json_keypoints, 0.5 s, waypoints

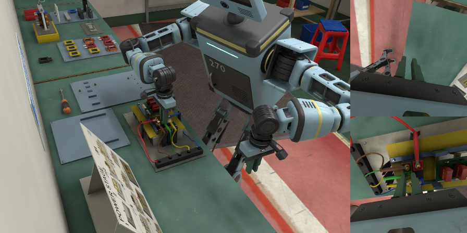R 420 -51 96, 0 0 -100, -20 -98 0, 14. L 400 393 144, 1 0 -100, 96 -28 1, 15. Base. Camera 1088 751 911, -53 -59 -61, -76 65 3
{"right": {"points": [420.0, -50.5, 215.8, 423.1, -33.9, 95.7, 416.5, -67.1, 95.8]}, "left": {"points": [399.5, 393.1, 264.2, 417.1, 387.9, 144.3, 383.6, 397.8, 144.0]}, "base": [0.0, 0.0, 0.000]}

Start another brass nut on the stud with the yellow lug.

{"right": {"points": [409.6, -85.0, 266.8, 410.0, -68.1, 146.8, 409.2, -101.9, 146.8]}, "left": {"points": [399.5, 393.1, 264.2, 417.0, 387.9, 144.3, 383.6, 397.8, 144.0]}}
